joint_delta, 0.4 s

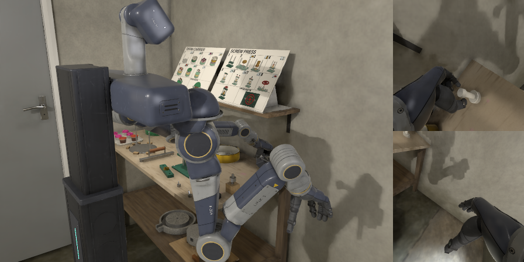R joints 33 13 16 129 26 -113 -33, 341 -356 163, 0 0 -100, 100 0 0, 96, tips 15 -12 123, 21 106 124, 4 106 125, -13 107 122, -28 104 102. L joints 12 64 -60 35 36 -40 5, 763 160 75, 19 16 -97, -94 30 -14, 21, tips 15 -21 124, 15 -70 126, 7 -43 74, -10 -40 66, -21 -39 59. Torso joints 561. Base. Camera -364 -814 656, 57 77 -28, 80 -60 -1

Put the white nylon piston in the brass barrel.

L500500500500500500500489t500493500i500509500m500500500r500500500l500500500 B500500500
